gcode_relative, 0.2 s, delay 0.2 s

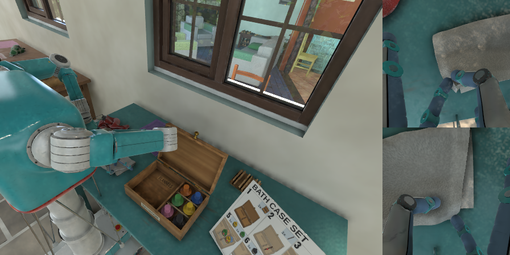R 236 -68 26, 4 4 -100, -84 -54 -6, 25, tips 0 -20 121, 93 0 111, 0 18 120, -93 0 111. L 269 144 72, 5 -6 -100, 55 -83 7, 1, tips 0 18 122, 85 0 118, 0 4 121, -76 0 121. Base. Camera -80 -699 811, 67 42 -61, 59 -80 10

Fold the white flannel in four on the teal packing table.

T1 G91 G1 X0.1 Y-1.5 Z4.6 A0.0 B0.0 C0.0 S39.3
T2 G91 G1 X0.0 Y0.0 Z0.0 A0.0 B0.0 C0.0 S0.0
